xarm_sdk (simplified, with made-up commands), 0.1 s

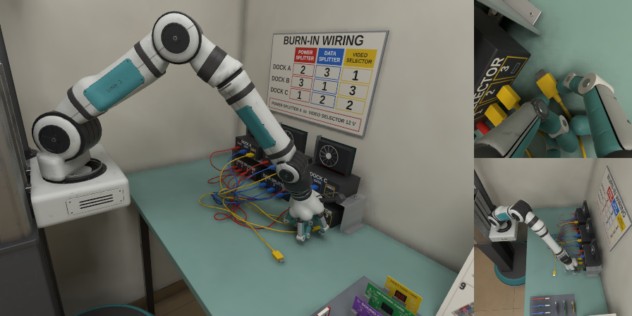R 638 -340 813, 46 -9 -89, -84 29 -46, 39, tips 0 28 99, 17 -4 145, 16 22 108, -16 22 108, -14 -2 145. Base. Camera 16 -758 1305, 56 75 -36, 81 -58 6
arm.set_servo_cartesian([638.3, -340.1, 813.4, -152.4, 3.0, -107.2])
arm.set_gripper_position(209)
arm.move_thumb(0.0, 28.3, 99.5)
arm.move_index(17.3, -3.7, 145.3)
arm.move_middle(15.8, 22.1, 108.2)
arm.move_ring(-15.7, 21.9, 108.1)
arm.move_little(-13.9, -1.8, 144.9)
base.move(0.0, 0.0, 0.0)

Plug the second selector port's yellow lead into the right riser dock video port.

arm.set_servo_cartesian([638.1, -340.5, 815.3, -152.5, 3.0, -107.2])
arm.set_gripper_position(206)
arm.move_thumb(0.0, 27.8, 99.8)
arm.move_index(-0.3, -0.6, 134.5)
arm.move_middle(15.7, 22.1, 108.2)
arm.move_ring(-16.0, 21.6, 108.2)
arm.move_little(5.3, -1.6, 133.3)
base.move(0.1, 0.0, 0.0)
